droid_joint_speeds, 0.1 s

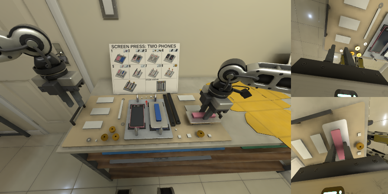R joints 100 64 -104 116 -88 84 -39, 390 -273 884, 0 0 -100, -100 -1 0, 24. L joints 115 60 -105 115 -76 91 -127, 390 254 969, 0 0 -100, 1 -100 0, 28. Torso joints 349. Base. Camera 124 -3 1229, 75 -2 -66, -3 -100 0

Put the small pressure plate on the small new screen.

[0.15, -0.42, 0.27, -0.05, 0.31, 0.26, -0.40, 0.83, 0.00, 0.00, 0.00, 0.00, 0.00, 0.00, 0.00, 0.75, -0.001, 0.000, 0.000, 0.00]
